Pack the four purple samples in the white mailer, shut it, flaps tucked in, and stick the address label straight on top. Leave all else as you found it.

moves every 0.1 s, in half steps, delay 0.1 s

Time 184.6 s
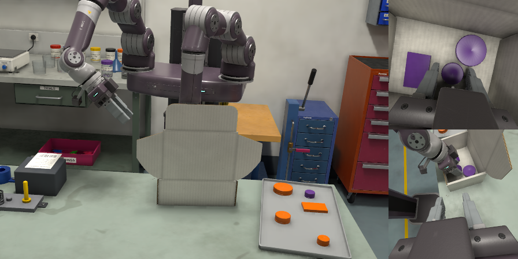C520 R459612576569572495492500400036e435521625 L506660566503591459400500493053e511540601

hold
hold
L502464502
L502426502
L508406502
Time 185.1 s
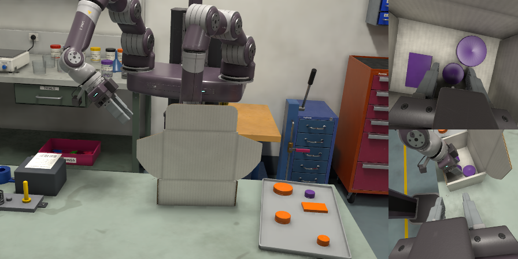C520 R459612576569572495492500400036e435521625 L507655566503591458400500493053e513533604

L522404501500498500491
L556428503500494500500
L588460504500492500500
L606482503498490500500
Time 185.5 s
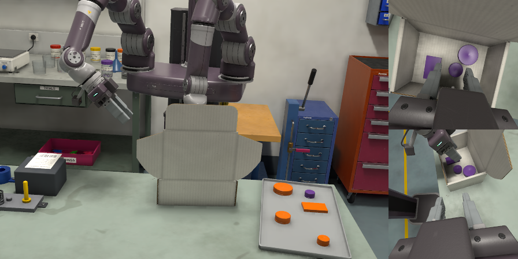C520 R459612577569572495492500400036e435521625 L515638566504591458400500491044e524519609

L612496505496488498500
L612502505496488498500
Re500502500 L612502505498488498500e573500480
L610504505498488498500
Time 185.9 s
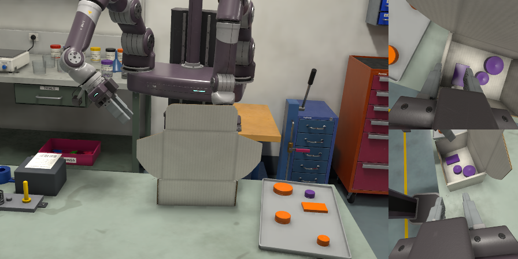C520 R459612576569572495492500400036e435521625 L539637566507590457402500483044e540518606

L610508505496488498500
L610512505496488498500
L610512505498488498500
L610516505498488498500
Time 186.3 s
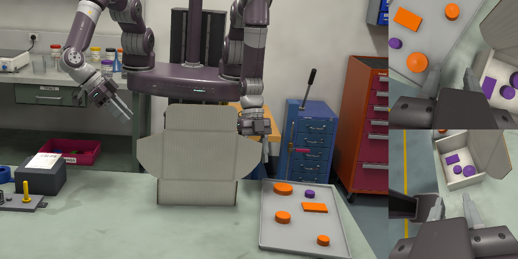C520 R459612576569572495492500400036e435521625 L563639566511589456403500474044e557520605

L610518505496488498500
L608520503496488498500
L602520503496490498500
L590518504498490498500
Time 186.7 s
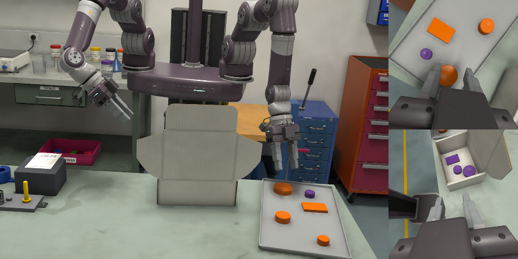C520 R459612576569572495492500400036e435521625 L587644567515588455406500467044e575526606

L572514504498492498500
L540506503
L512500504500498498500
L500498502500498498500
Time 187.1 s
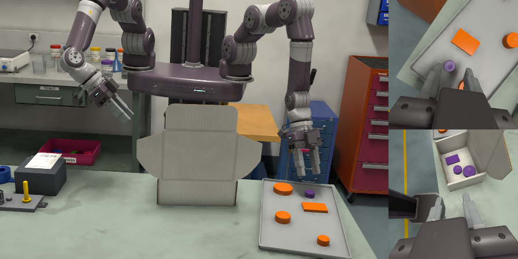C520 R459612576569572495492500400036e435521625 L600646567518587455407500463044e581529607

hold
hold
hold
hold
